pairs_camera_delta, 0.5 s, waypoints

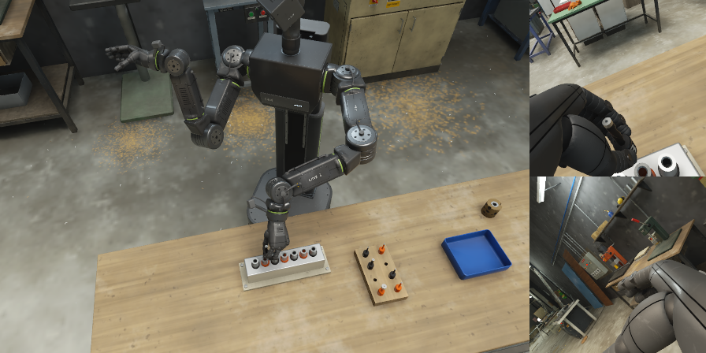R -480 -370 1186, -87 40 -28, -49 -70 51, 81, tips 13 -10 103, 18 89 104, 3 90 105, -11 90 102, -24 88 86. L 5 229 1140, -31 66 68, -30 -75 59, 12, tips 13 -27 104, 20 -51 105, 5 -52 105, -9 -36 47, -18 -35 43. Base. Camera 1209, -4 -61 -79

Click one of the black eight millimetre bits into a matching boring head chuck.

R: position x=-1 y=+0 z=+0 | L: position x=-37 y=+7 z=+7 rotation rx=-0.3 ry=+1.4 rz=+2.4 grip=-12 thumb thumb_x=+1 thumb_y=-13 thumb_z=-4 index index_x=-1 index_y=+5 index_z=-2 middle middle_x=+0 middle_y=+8 middle_z=-3 ring ring_x=+0 ring_y=+0 ring_z=+0 little little_x=+0 little_y=+0 little_z=+0 | base forward=+0 left=+0 turn_left=+0.0
